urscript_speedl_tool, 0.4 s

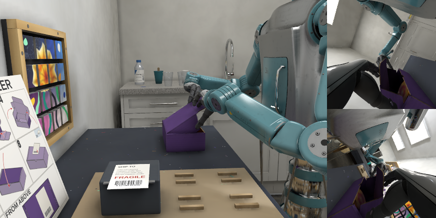R 103 196 1104, -31 73 -60, 17 -58 -79, 84, tips 15 -2 125, 21 97 125, 4 96 126. L 115 195 924, -38 72 58, -9 59 -80, 84, tips 15 2 125, 21 -97 125, 4 -96 125. Base. Camera 322, 0 18 98, 100 2 0

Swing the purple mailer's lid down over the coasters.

speedl(in_tool([0.070, -0.041, 0.030, 0.63, 0.19, -0.12]), a=5) # right
rq_move(33) # right
set_thumb([0.000, 0.000, 0.000]) # right
set_index([-0.001, -0.002, 0.003]) # right
set_middle([0.000, 0.000, 0.000]) # right
speedl(in_tool([0.068, 0.044, 0.031, -0.64, 0.18, 0.11]), a=5) # left
rq_move(34) # left
set_thumb([0.000, 0.000, 0.000]) # left
set_index([0.002, -0.001, 0.000]) # left
set_middle([0.000, 0.000, 0.000]) # left
set_base([0.000, 0.000, 0.000])
